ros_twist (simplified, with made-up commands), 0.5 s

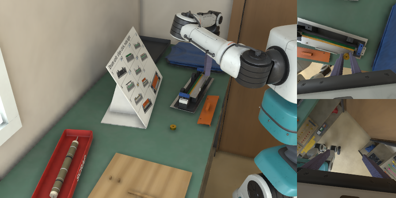R 290 -331 321, 0 0 -100, 0 -100 0, 128. L 541 121 83, -1 0 -100, 96 -28 0, 22. Base. Camera -620 752 782, 80 -24 -55, -28 -96 1

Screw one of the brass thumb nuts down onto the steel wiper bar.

right_twist: {linear: {x: 0.000, y: 0.000, z: 0.000}, angular: {x: 0.00, y: 0.00, z: 0.00}}
right_gripper: {position: 0.128}
left_twist: {linear: {x: 0.000, y: 0.001, z: -0.012}, angular: {x: 0.00, y: -0.01, z: 0.03}}
left_gripper: {position: 0.000}
cmd_vel: {linear: {x: 0.000, y: 0.000}, angular: {z: 0.000}}
